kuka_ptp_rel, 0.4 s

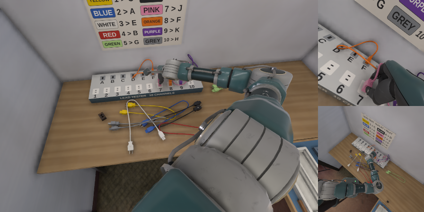R joints -1 69 -19 102 27 -53 73, 485 -444 83, 10 5 -99, 80 -60 5, 0, tips 15 40 122, 15 65 125, 7 45 63, -10 42 56, -22 41 51. Torso joints 786. Base. Head -45 57. Camera 98 -52 693, 38 -38 -84, -71 -71 0

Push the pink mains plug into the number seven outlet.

PTP_REL {A1 -0.63, A2 0.21, A3 0.19, A4 0.65, A5 -0.37, A6 -0.13, A7 0.66}
GRIP(0.0)
SET_thumb({thumb_x -0.6, thumb_y -1.2, thumb_z 0.6})
SET_ring({ring_x -0.3, ring_y 1.2, ring_z -0.2})
SET_little({little_x -0.5, little_y 1.0, little_z 0.0})
